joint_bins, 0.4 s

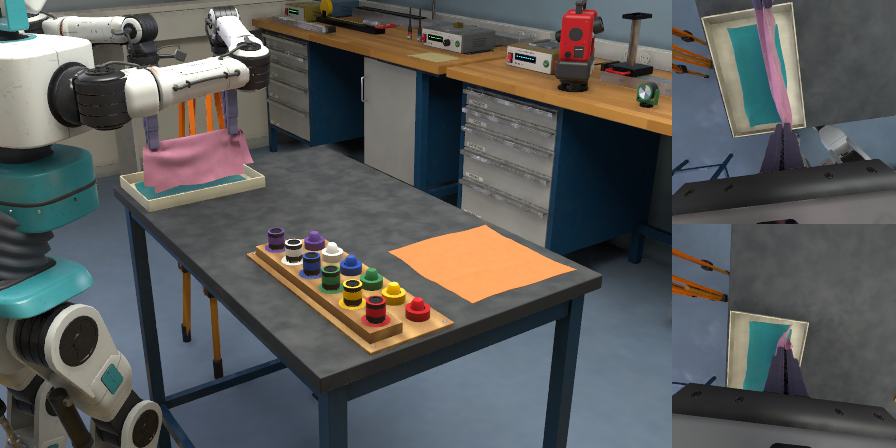R joints 91 25 -80 72 -92 100 -102, 555 -148 118, 0 0 -100, -51 -86 0, 3. L joints 97 6 -86 94 -83 94 58, 382 -47 117, -1 -1 -100, -51 -86 1, 3. Torso joints 357. Base. Camera -955 -1218 628, 82 43 -39, 46 -89 -2

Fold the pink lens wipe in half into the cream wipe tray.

130 136 130 137 131 132 129 9 132 121 131 124 132 131 132 9 128 128 128 128
